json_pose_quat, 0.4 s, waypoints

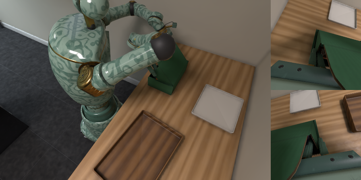R 407 -89 131, 47 -38 -80, -63 -77 -1, 22. L 546 85 132, 46 -38 -80, -62 -79 2, 2. Base. Camera 237 -678 794, 5 59 -81, 99 -13 -4
{"right": {"position": [0.407, -0.089, 0.131], "rotation": [0.104, 0.893, -0.320, 0.299], "gripper": 0.022}, "left": {"position": [0.546, 0.085, 0.132], "rotation": [0.110, 0.898, -0.308, 0.295], "gripper": 0.002}, "base": [0.000, 0.000, 0.000]}

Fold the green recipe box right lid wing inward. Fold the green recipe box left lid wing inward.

{"right": {"position": [0.388, -0.077, 0.161], "rotation": [0.104, 0.893, -0.319, 0.300]}, "left": {"position": [0.545, 0.084, 0.132], "rotation": [0.110, 0.898, -0.308, 0.294], "gripper": 0.000}, "base": [0.000, 0.000, 0.001]}
